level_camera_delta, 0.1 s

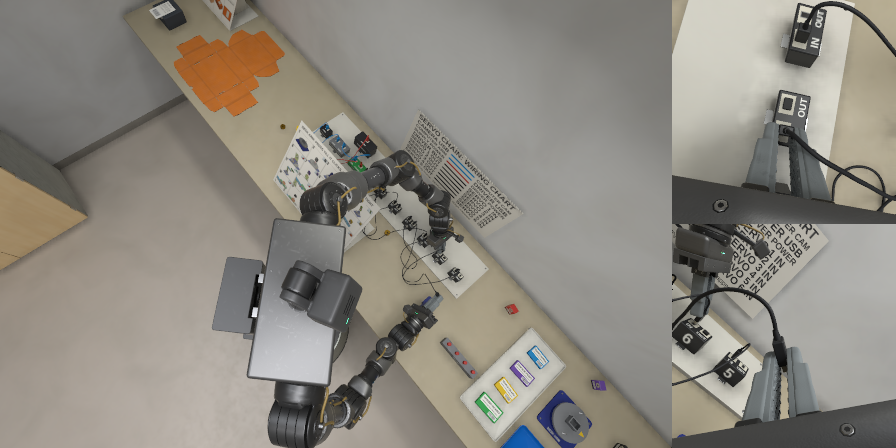R 471 1314 162, 73 0 68, 36 -85 -38, 8. L 543 1425 382, 30 88 -37, -78 0 -63, 12. Base. Camera 2284, 6 94 32, 100 -6 0

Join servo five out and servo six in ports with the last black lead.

R500500500500500500492 L500503500500500500488 B500500500
